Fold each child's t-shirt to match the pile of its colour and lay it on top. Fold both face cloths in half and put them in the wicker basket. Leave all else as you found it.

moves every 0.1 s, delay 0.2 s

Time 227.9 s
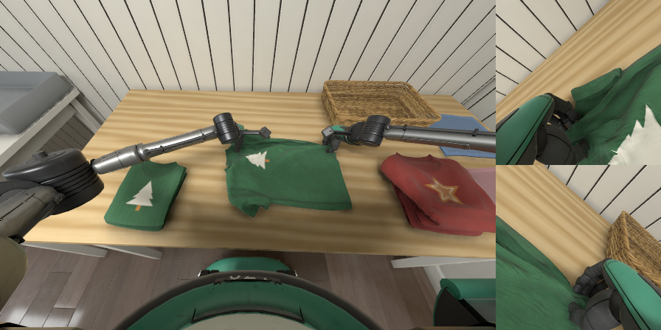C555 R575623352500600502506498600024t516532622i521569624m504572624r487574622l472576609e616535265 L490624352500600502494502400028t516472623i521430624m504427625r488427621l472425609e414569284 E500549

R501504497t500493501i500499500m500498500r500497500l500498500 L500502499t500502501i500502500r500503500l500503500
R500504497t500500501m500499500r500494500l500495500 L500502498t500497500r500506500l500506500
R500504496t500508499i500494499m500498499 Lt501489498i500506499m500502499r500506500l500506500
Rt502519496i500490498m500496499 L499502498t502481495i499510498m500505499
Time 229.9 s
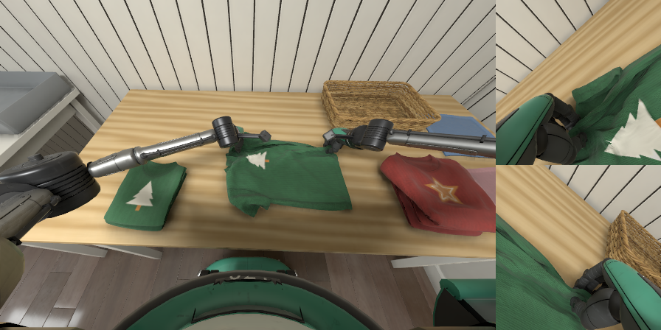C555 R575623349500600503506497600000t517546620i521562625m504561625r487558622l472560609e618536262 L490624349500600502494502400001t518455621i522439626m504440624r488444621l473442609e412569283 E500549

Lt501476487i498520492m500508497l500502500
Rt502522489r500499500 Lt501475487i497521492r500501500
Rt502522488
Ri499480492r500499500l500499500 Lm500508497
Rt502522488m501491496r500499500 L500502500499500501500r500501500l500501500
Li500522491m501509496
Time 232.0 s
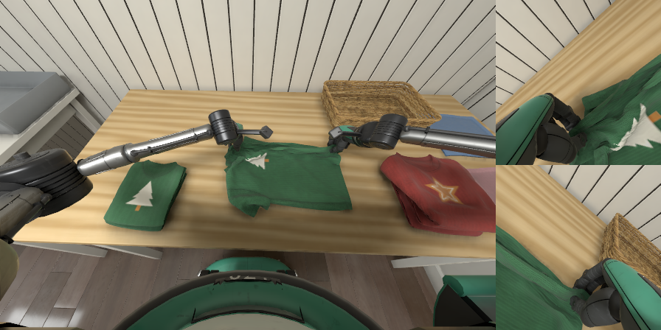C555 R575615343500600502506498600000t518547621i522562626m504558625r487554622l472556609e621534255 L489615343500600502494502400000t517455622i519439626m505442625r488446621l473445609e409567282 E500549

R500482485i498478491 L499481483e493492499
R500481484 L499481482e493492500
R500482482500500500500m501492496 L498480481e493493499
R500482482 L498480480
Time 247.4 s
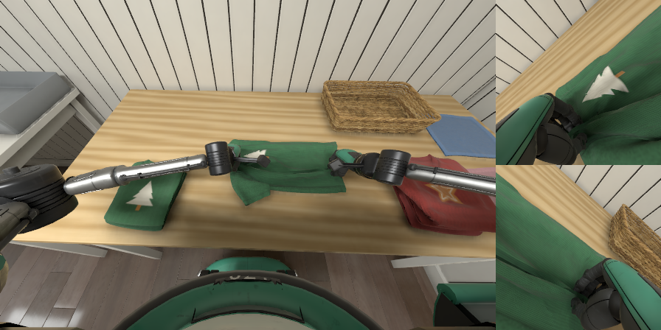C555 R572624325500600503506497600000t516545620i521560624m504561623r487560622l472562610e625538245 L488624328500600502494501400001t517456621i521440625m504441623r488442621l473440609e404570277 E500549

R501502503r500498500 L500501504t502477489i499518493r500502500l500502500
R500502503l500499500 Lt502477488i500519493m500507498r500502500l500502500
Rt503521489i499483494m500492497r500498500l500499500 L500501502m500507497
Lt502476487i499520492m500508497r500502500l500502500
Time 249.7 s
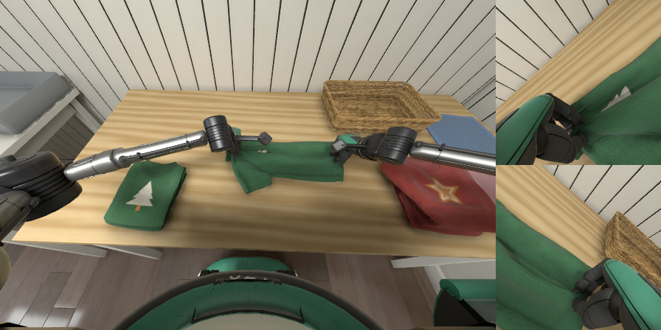C555 R573615334500600502506498600000t513546621i520559625m504558625r487553622l473555609e624536248 L488612338499600501494501400000t519456622i526441626m504443625r488448621l473446609e406565282 E500549

R502483515t506524487 L500480516
R502483515i500479492r500499500l500499500 L500480516
R502483514 L500480516
R502483514m501489495 L500480517
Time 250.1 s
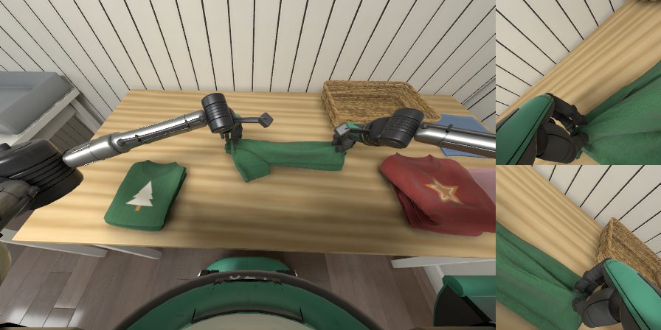C555 R574607340500600502506498600000t514547621i521559626m504559625r487553622l473554609e623534251 L488604345499600501494501400000t519456622i527442626m505443625r488449621l473446609e408561285 E500549

R502484514t504525486r500499500l500499500 L500481516
R501485514i492485493 L500482515
R501487512 L500484513
R502488510 L500485511
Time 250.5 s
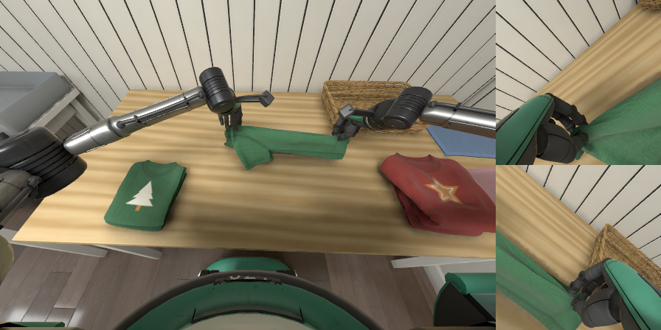C555 R574600346500600502506498600000t515547621i528554625m504558625r487551622l472553610e622532254 L488596352499600501494501400000t519456622i527442626m505443625r488449621l473446609e411558288 E500549

R501489508t506524487i497482492m501488495 L500487510
R501491507 L500490508
L500494504
R501499501
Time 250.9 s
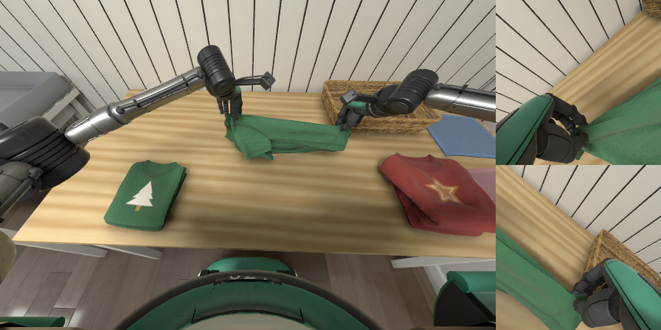C555 R575595350500600502506498600000t510548621i518556625m503560626r487551622l472553610e621531256 L488590357499600501494501400000t519456622i527442626m505443625r488449621l473446609e413556290 E500549

Rr500499500
hold
hold
hold
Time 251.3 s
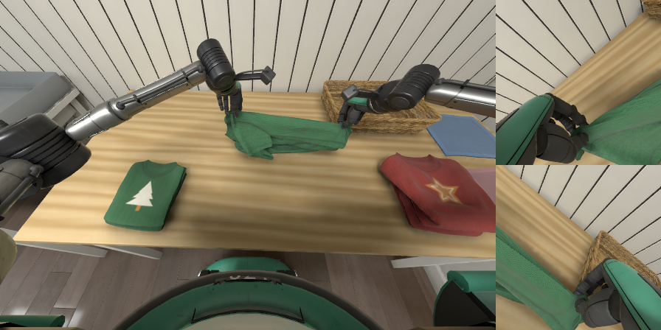C555 R575595351500600502506498600000t509548621i517557626m503561627r487551622l472553610e621531256 L488589357499600501494501400000t519456622i527442626m505443625r488449621l473446609e413555290 E500549

hold
R500499500
hold
R500500500 L500500500
R500503499 L500503500
R500506498 L500506498
R500509498 L499509497e496501498
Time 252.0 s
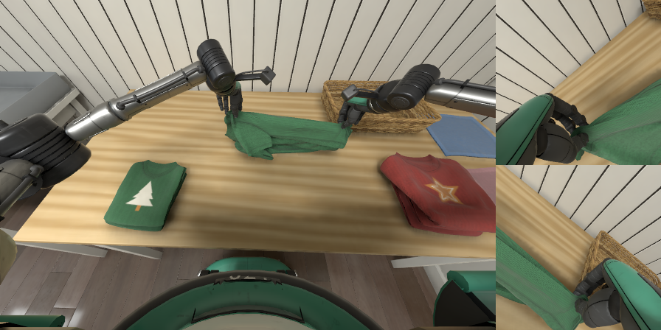C555 R575595351500600502506498600000t509548621i517557626m503561627r487551622l472553610e621531256 L488589358499600502494502400000t519456622i527442626m505443625r488449621l473446609e413556290 E500549

R500512498 L499511497
R500512497 L499512497
R500511496 L499512496
R500509495 L499510495
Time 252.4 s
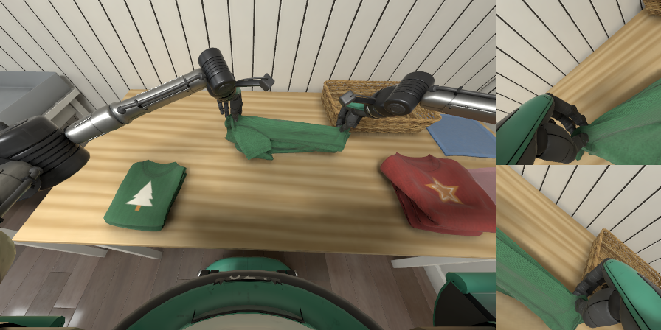C555 R575599350500600502506498600000t509548621i517557626m503561627r487551622l472553610e621532256 L488593356499600501494501400000t519456622i527442626m505443625r488449621l473446609e412557289 E500549

R500508495 L500509493
R500508493 L500509492
R499507491 L499509491
R499506490e502499495 L499509489
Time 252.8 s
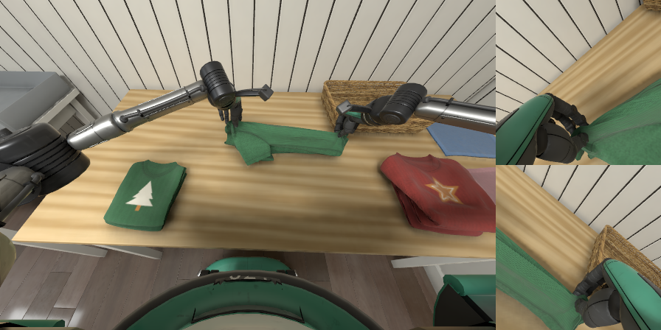C555 R575603348500600502506498600000t509548621i517557626m503561627r487551622l472553610e621534255 L488598354499600502494501400000t519456622i527442626m505443625r488449621l473446609e411559287 E500549

R499506490 L499509488
R499506489 L499508488
R500507488 L499509488
R500506488 L499509487
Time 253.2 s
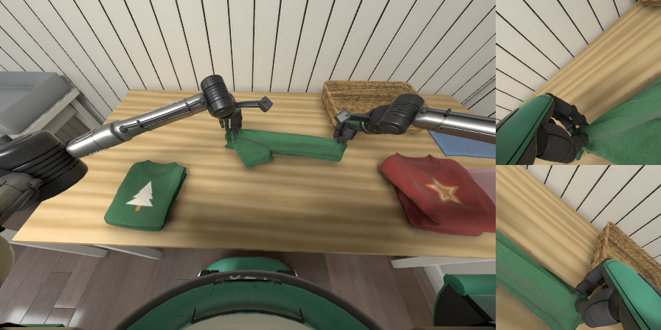C555 R574607344500600502506498600000t509548621i517557626m503561627r487551622l472553610e622534253 L488602349499600502494502400000t519456622i527442626m505443625r488449621l473446609e409561285 E500549

R499506489 L499508488
R499506489 L499508489
R500506490 L499508489
R499507490 L500508490
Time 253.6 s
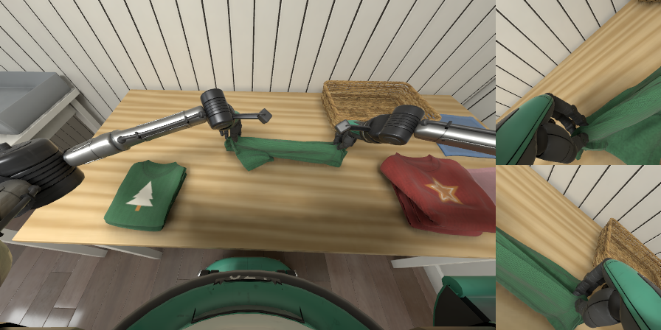C555 R574609339500600502506498600000t509548621i517557626m503561627r487551622l472553610e623535249 L487606344499600502494502400000t519456622i527442626m505443625r488449621l473446609e407563283 E500549

R499507491 L500509490
R500508491 L499510490
R500508491 L499510490e495501496
R499508491 L499510490
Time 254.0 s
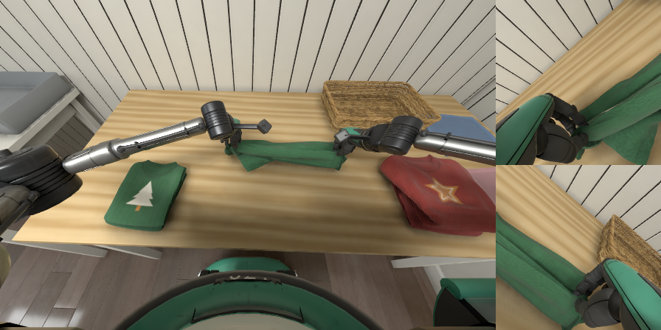C555 R574613335500600502506498600000t509548621i517557626m503561627r487551622l472553610e624536247 L487610340499600502494501400000t519456622i527442626m505443625r488449621l473446609e406565281 E500549

R499508492 L499509490
R500509491 L499510490
R500508491 L500509491
R499507492 L500509492
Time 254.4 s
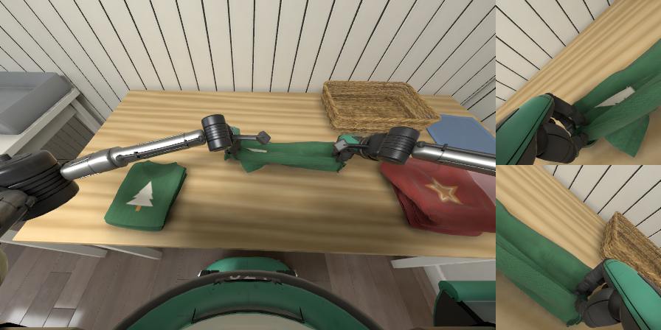C555 R574617331500600502506498600000t509548621i517557626m503561627r487551622l472553610e624537246 L487614336500600502494501400000t519456622i527442626m505443625r488449621l473446609e404567280 E500549

R499507493 L499509492
R500507494 L499508492
R500506494 L499507493
R500505495 L499506494
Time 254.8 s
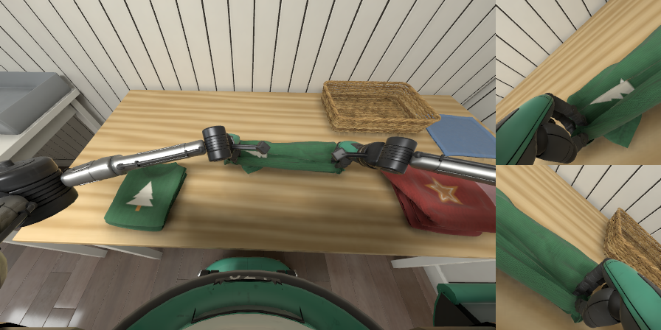C555 R573620328500600502506498600000t509548621i517557626m503561627r487551622l472553610e625538244 L487618332500600501494501400000t519456622i527442626m505443625r488449621l473446609e404568278 E500549

R500504495 L500505495
hold
hold
R500501500
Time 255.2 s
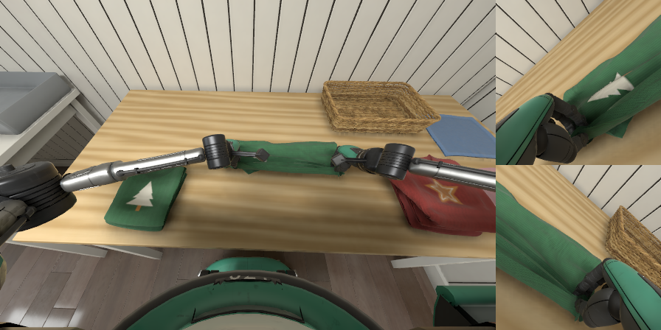C555 R573622326500600502506498600000t509548621i517557626m503561627r487551622l472553610e625538244 L487621330500600501494501400000t519456622i527442626m505443625r488449621l473446609e403569277 E500549

hold
hold
hold
hold
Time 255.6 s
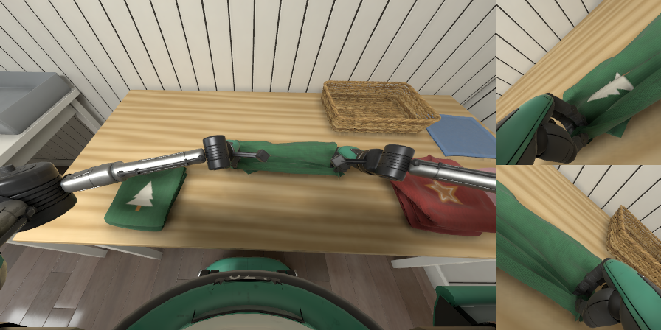C555 R573622326500600502506498600000t509548621i517557626m503561627r487551622l472553610e625538244 L487621330500600501494501400000t519456622i527442626m505443625r488449621l473446609e403569277 E500549

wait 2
R500500498 L499500498
R500500495 L499500496
R500500494 L499500494
R500500495 L500500494t501473486
R500500496t509516493i503485494m501488495r500501500l500501500 L500500495t500480491i493516494m500507497r500498500l499499500
R500501496t507501500i503493497m501494497r500505500l500505500 L500500497t497496498i494508497m499502499r500494500l499495500
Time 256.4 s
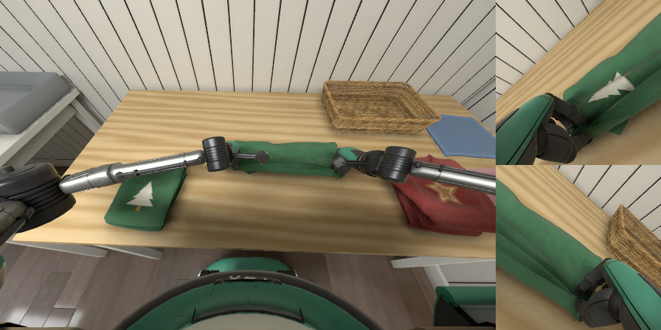C555 R573622324500600502506498600000t509548621i517557626m503561627r487551622l472553610e625538242 L487621328500600502494502400000t519456622i527442626m505443625r488449621l473446609e403570276 E500549

R500501497t506488503i502502499m501499498r501507500l500509500 L499500497t497509502i497500499m499498500r500492500l500494500
R500500497t505488504i500502500m501498499r500506500l500505500 L499500497t498509502i498500499l500494500
R500500497t505483503i500507500m500503499r500508500l500506500 L500500497t498512502i499495500m500494501r500493500l500493500
R500500498i500504501m500502500r500505500 L500500497t499507501i499497500m500497501r500497500l500496500
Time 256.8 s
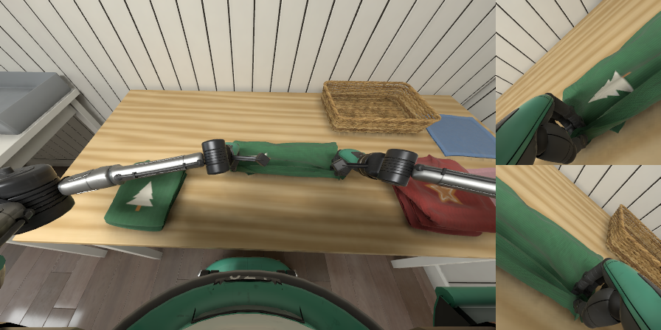C555 R573622323500600502506498600002t513542622i521557625m504559625r488556622l472559609e625538241 L486621326500600502494501400004t516461624i522442625m504442625r488443621l473441609e402570276 E500549

R500500498t501489500i500506500m500507499r500507500l500507500 Lt500507500i500494500m500495500r500494500l500494500
R499499498t499498500i500502500m500503500r500503500l500504500 L500499498t500501500i500498500m500499500r500498500l500498500
R499499498t499498500i500505500m500506501r500506500l500506500 L500499498t500504500i500495500m500494500r500494500l500494500
R500499498t499500500m500503501r500503500 Lt500501500i500498500m500498500r500498500l500498500
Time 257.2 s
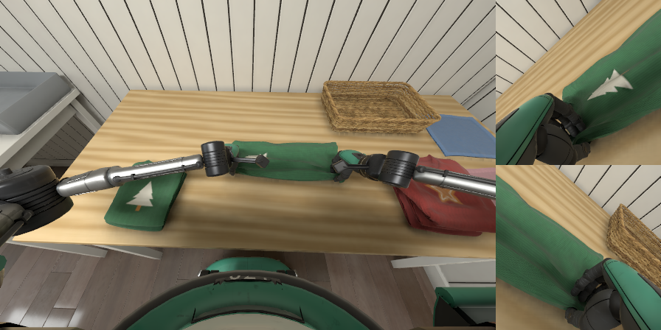C555 R573622322500600502506498600022t516526624i521563625m504563625r487564622l472565610e626538240 L486621326500600501494501400019t515471625i521437625m504437625r488437621l473435609e402570276 E500549

Rt499496500i500506500m500506500r500506500l500506500 L500499499t500506500i500494500m500494500r500494500l500494500
R500499499m500504500 L500499499
hold
Rt500499500
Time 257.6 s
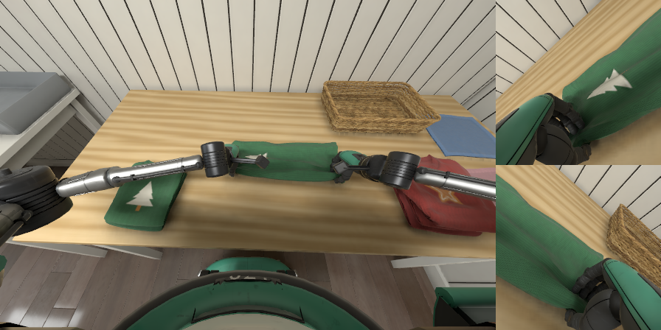C555 R573622321500600502506498600029t515525625i521569625m504569625r487569622l472571610e626538240 L486621325500600501494501400028t515474625i521432625m504432625r488431621l473429609e402570275 E500549

hold
Rt500498500i500502500m500502500r500502500l500502500 Lt500501500i500499500m500498500r500498500l500498500
Rm500503500l500503500 Lt500503500i500497500m500497500r500497500l500497500
Rt500498500i500502500 L500499499
hold
R500499500t500498500i500502500m500502500r500502500l500501500 Li500499500m500499500r500499500l500499500
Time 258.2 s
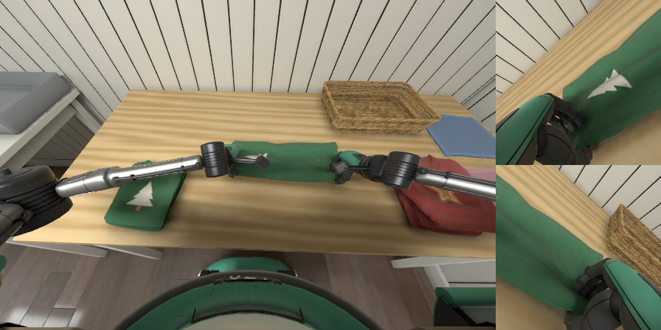C555 R573622321500600502506498600036t515522624i521572625m504572625r487573622l472575610e626538239 L486621325500600501494501400036t515478625i521428625m504428626r488427621l473425609e402570275 E500549

R500497500m500501500 L500497500t500501500i500499500m500499500r500499500l500499500
R500494500t500498500i500502500m500502500r500502500l500502500 L500494500t500502500i500498500m500498500r500498500l500498500
R500490499t500498500 L500490500l500498500
R500487500t500498500i500502500m500502500r500502500l500502500 L500487500m500498500e499493504
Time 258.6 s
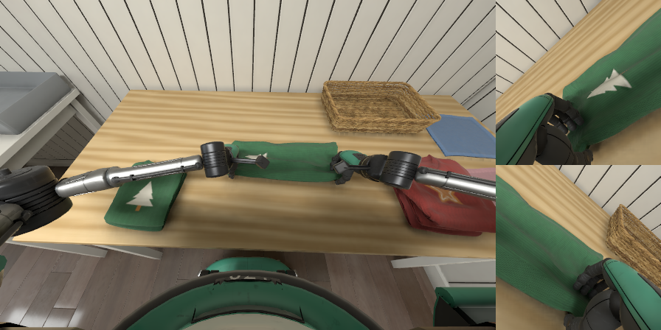C555 R573621321500600502506498600039t515520624i521574625m504574625r487575622l472576610e626538239 L486620325500600501494501400039t515480625i521426625m504426626r487426621l473424609e402570276 E500549

R500484500t500498500l500502500 L500484500t501502500i500498500m500498500r500498500l500498500
R500482500t501498500i500502500m500502500r500502500l500502500 L500482500
R500482500t501498500i500502500m500502500r500502500l500502500 L501482500t500503500i500498500m500498500r500498500l500498500
R500482501t500498500i500502500m500502500 L500482500r500498500
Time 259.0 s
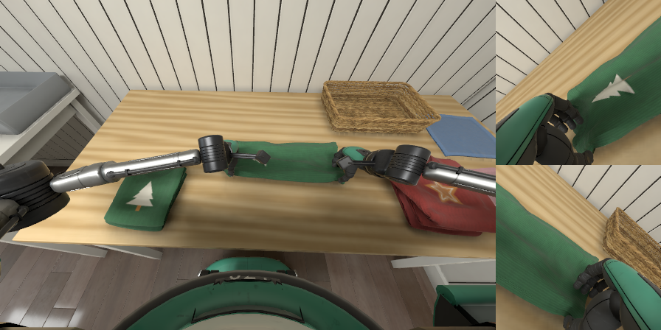C555 R573615321500600502506498600044t514518624i521576625m504576625r487577622l472579610e626537236 L486614325500600501494501400043t515482625i521424625m504424626r487424621l473422609e401567277 E500549

R503482501501498500500t500497500i500502500m500502500r500502500l500502500 L497482500501498500500t500503500i500498500m500497500r500497500l500497500
R505482502502495500500i500502500m500502500r500502500l500502500 L494482499502497500500m500498500r500498500l500498500
R509480504502493500500t500497500i500503500m500503500r500503500l500503500 L490481498502496500500t500503500i500497500m500497500r500497500l500497500
R512478506502493500500i500502500m500502500 L486480498502496500500t500502500r500498500
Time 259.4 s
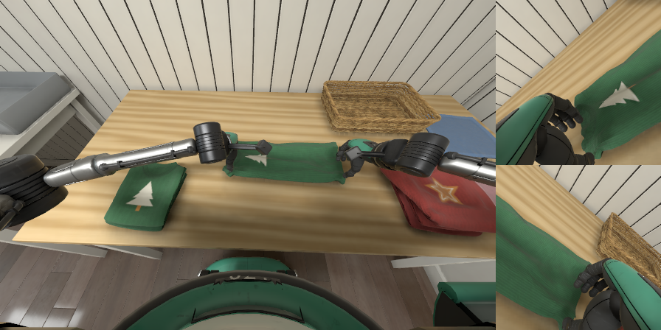C555 R574607321500600503503497600049t515515624i521578625m504579625r487579622l472581610e627537232 L486606325500600502496502400048t515485625i521422625m504421626r487421621l473419609e401565278 E500549

R515479506502494500500t500497500i500503500m500503500r500503500l500503500 L483480498502496500500t500503500i500497500m500497500r500497500l500497500
R516479507502494500500e500504487 L481480498501496500500e487488495
R516480508502494500500t500497500i500503500m500503500r500503500l500503500 L482481498501496500500t500503500i500497500m500497500r500497500l500497500e487487495
R515482507502494500500 L483482498502496500500
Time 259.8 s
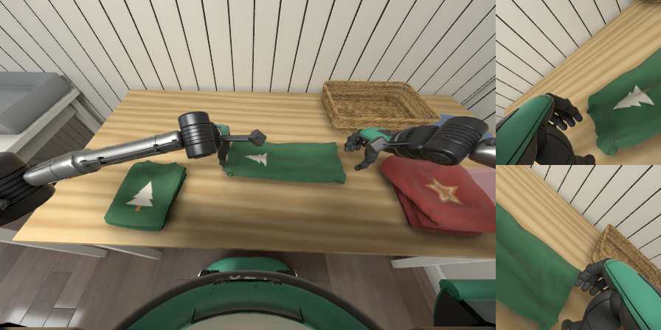C555 R579598324500600506493494600055t515512624i521582625m504582625r487582622l472585610e627537225 L479598324500600506502506400054t515488625i521419625m504418626r487418621l473416609e396561276 E500549

R514485506502494500500t500497500i500503500m500503500r500503500l500502500 L485485498502496500500t500503500i500497500m501497500r500497500l500498500
R510488505502494500500 L488489498501496501500
R506493502501496500500 L494494500501497501500i500498500l500499500
L498498500
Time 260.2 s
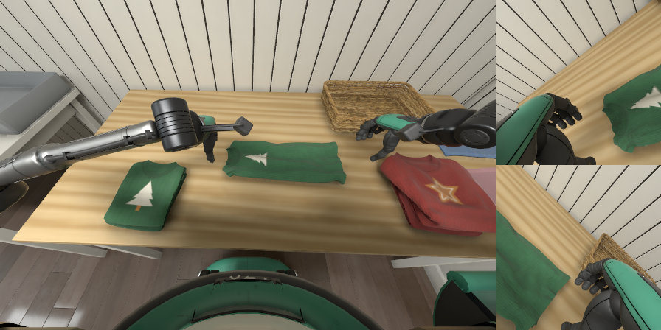C555 R585591327499600509484491598061t515509625i521585625m504585625r487585622l472588610e627538223 L472590323499600508508508401060t515491625i521416625m504415626r487415621l473413609e392557273 E500549

L500499500500500500500
hold
L500500500
B499496504
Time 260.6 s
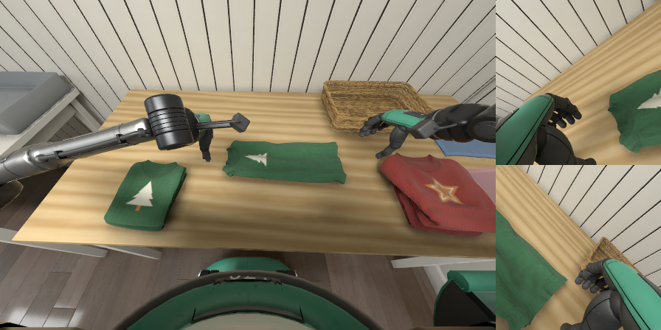C555 R586590327498600509482491598062t515509625i521585625m504586625r487586622l472588610e627538222 L471589323499600509510509401062t515491625i521415625m504415626r487414621l473412609e391557273 E500549

B496489512
R501500500 B494482522
R503500499 B492475530
B490468536
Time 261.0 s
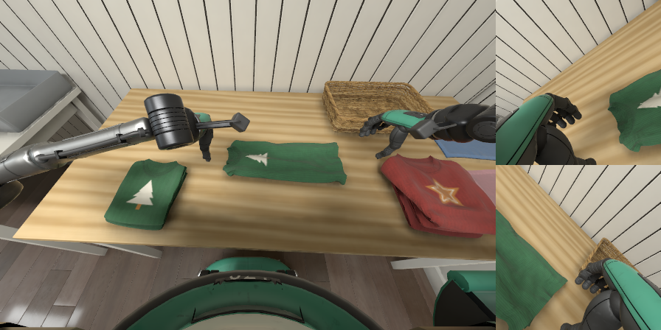C555 R586590327499600509482491598062t515508625i521585625m504586625r487586622l472588610e629538223 L472590323499600508510509401062t515491625i521415625m504415626r487414621l473412609e393557271 E500549

B488463542
B487459548
B486456551
B486454553
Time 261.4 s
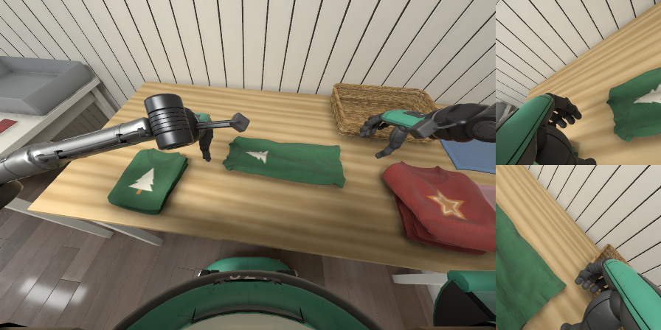C555 R586590327498600509482491598062t515508625i521585625m504586625r487586622l472588610e629538224 L471589323499600509509509401062t515491625i521415625m504415626r487414621l473412609e393557270 E500549

B486453554
B487454553
B487456550
B488460546
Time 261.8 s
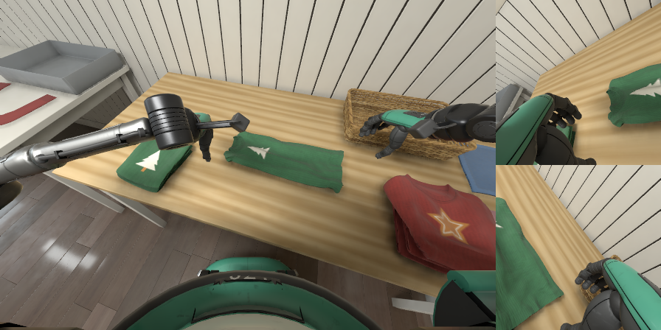C555 R586590327498600509482491598062t515508625i521585625m504586625r487586622l472588610e629538224 L471589323499600509509509401062t515491625i521415625m504415626r487414621l473412609e393557271 E500549

B489465541
B490471535
B492477527
B495484519
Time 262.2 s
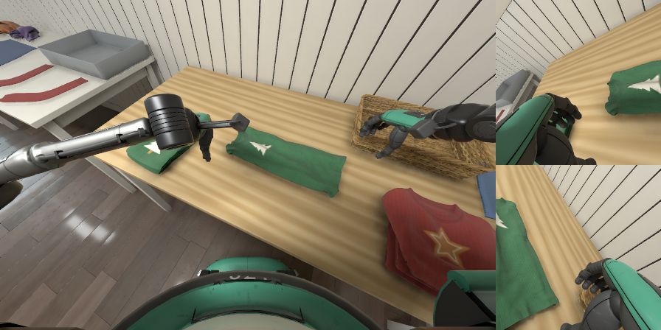C555 R586590327498600509482491598062t515508625i521585625m504586625r487586622l472588610e627538223 L471589323499600509509509401062t515491625i521415625m504415626r487414621l473412609e392557272 E500549

B497491510
hold
hold
hold
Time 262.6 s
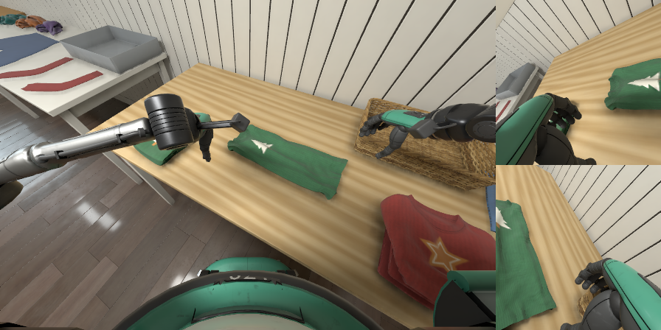C555 R586590327498600509482491598062t515508625i521585625m504586625r487586622l472588610e626538222 L471589323499600509509509401062t515491625i521415625m504415626r487414621l473412609e391557273 E500549

hold
hold
R497501503499494501500t500499500l501501500 L506501500500497499500t500501500
R492503506497489502500i500501500m500501500r500501500 L511503500501493497500i500499500m500499500r500499500l500499500
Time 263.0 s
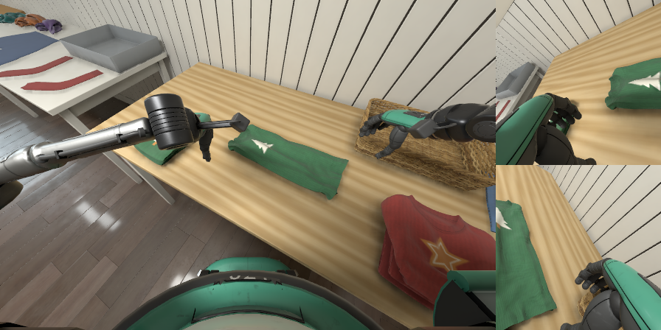C555 R586590327498600509482491598062t515508625i521585625m504586625r487586622l472588610e627538222 L471589323499600509509509401062t515491625i521415625m504415626r487414621l473412609e392557273 E500549

R488504509497487502500 L515505501501492496500
R486504510497487502500t500499500 L517505501500492496500t500501500r500499500
R484505511497487502500l500501500 L521505501500491497500
R482505512497487502500i500501500m500501500r500501500 L523505501501491497500i500499500m500499500r500499500
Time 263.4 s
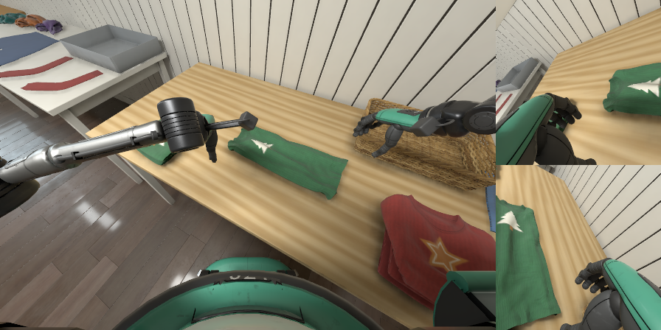C555 R582591330495600505467494594064t515508625i521586625m504586625r487586622l473588609e627536229 L476591323502600509519509402063t515492625i521414625m504414626r487413621l473411609e398561278 E500549

R480506513497487502500 L525506500501492496500
R479506514497487502500t500499500l500501500 L526506500501492496500t500501500l500499500
R478507514497487502500 L528507501501492497500e530508513
R478507515497487502500t500499500i500501500m500501500r500501500l500501500 L529508501500492497500i500499500m500499500r500499500e531507512
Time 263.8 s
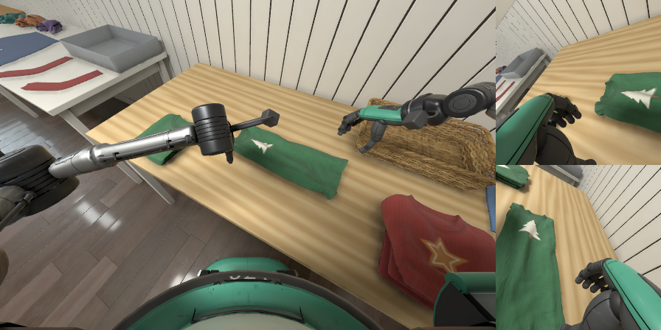C555 R574594335492600498449497586065t515507625i521587625m504587625r487587622l473589609e625534242 L487593324506599511532508406065t515493625i521413625m504413626r487413621l473411609e410566283 E500549

R478508515497487502500 L529508501500492496500e531508509
R477508515497487502500t500499500 L529508501501492496500t500501500
R477508514497487502500 L529508501501492496500
R477508514497487502500t500499500i500501500m500501500r500501500l500501500e484500531 L528509501501492497500t500501500i500499500m500499500r500499500l499498499
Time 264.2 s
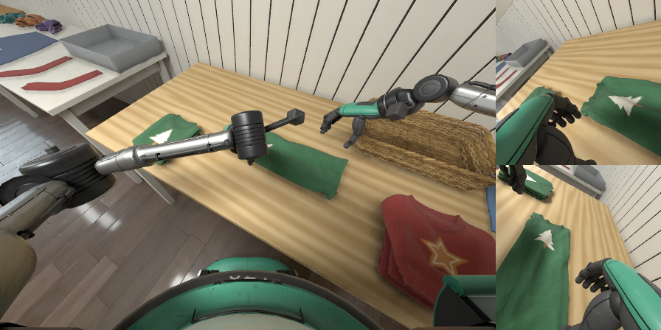C555 R564597341490599491433500574067t515506625i521588625m504588625r487588622l473590609e621534256 L499597324510599512544506410066t515493625i521412625m504412626r487412621l473411609e424569288 E500549

R478509514497487502500e482502531 L527509502501492497500
R480509514498487502500t500499500e480505531 L526509502501492496500t500501500
R481511512497487502500 L524510501501492496500
R482510511497487502500t500499500i500501500m500501500r501501500 L523510501501492496500t500501500i500499500m500499500r500499500
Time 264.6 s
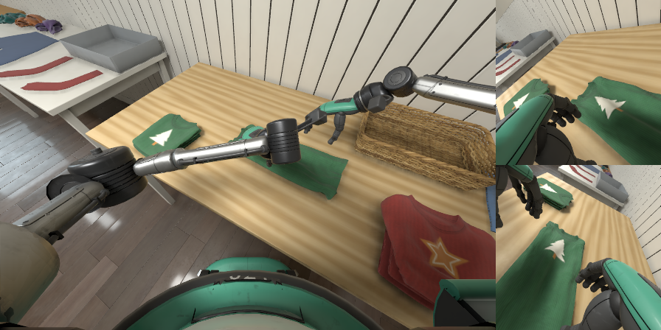C555 R555600347490598484419501559068t515506625i521588625m504589625r487589622l473590609e613535270 L512600325513598515555505417068t515494625i521412625m504412626r487411621l473412610e437573288 E500549

R484511509497487502500 L520511502501492496500
R487511508497487502500t500499500l500502499 L517510502501492496500t500501500l499496499
R489512506497487502500 L514511502501492496500
R491512505498488502500 L511512503501492497500
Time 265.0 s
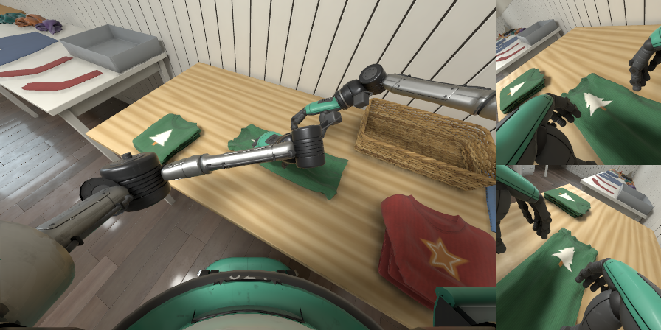C555 R547605352490597478409500541070t515505625i521589626m504589625r488590622l473590609e603540281 L521605326517597518565503424069t515495625i521411625m504411626r487410621l473412610e447575287 E500549

R493514502499493501500 L509514503500495498500e510501498
R494516500l499503499 L507516503e505497501
R495519498 L506518503e502494503
R496520497500500499500 L505520502e502493504
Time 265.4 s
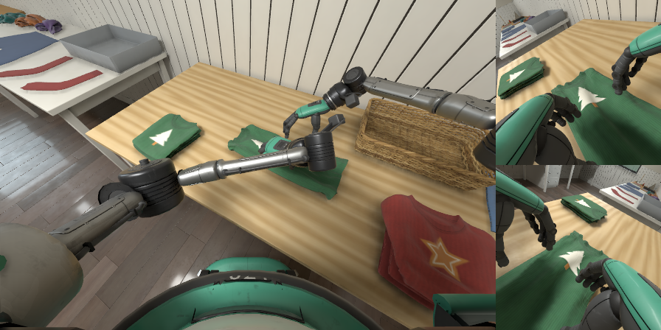C555 R544611353492596474404499528070t515505625i521589626m504589625r488590622l474589609e596544286 L526611328519596520572500431070t515495625i521411625m504411626r487410621l472409609e452576286 E500549

R497519498 L504518502e502493505
R497517498500500500500 L502516502e501493505
R498512499 L501512501e500494504
R500509500 L500509500e500496502
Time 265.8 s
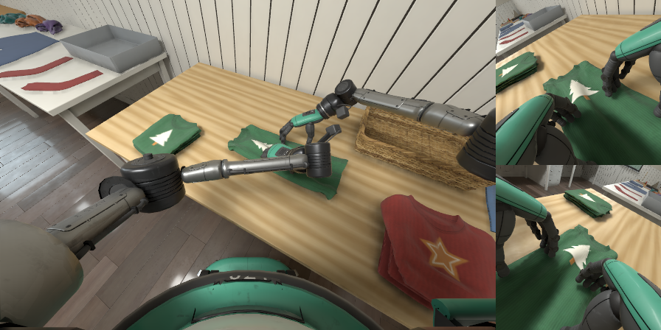C555 R542619352492596473404500528070t515504625i521589626m504589625r488590622l473589609e594548287 L528619329519596520572500430070t515495625i521411625m504411626r487410621l472409609e453573288 E500549

R500507500 L500506500
R500508499r498501500 L500505500
Lm499500500
Rm500502501r498502500 L500504501
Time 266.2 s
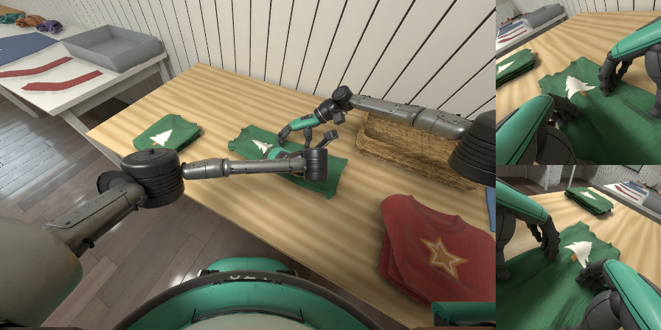C555 R542622353491596475404499528070t515504625i521589626m504589625r489589622l473589609e593550288 L528623329519596520572501430070t515495625i521411625m505410625r487410621l472409609e454572289 E500549

Lr500500501
Rt501500500r498503500 Lt500501499m499500500
Rt500501500i500499500m500501501r498501500l499501500 Lt500500499i500501500m499501500r500501501
R501506499499501501500t500504500i500498500m500499500r499495500l499496500 L500505501501500501500t500497500i500503500m500502500r500506500l500505501
R502505499500501503500t500510500i500495500m500497500r499494501 L500505500503499503500t501489500i499507500m500505500r500508500l500507501
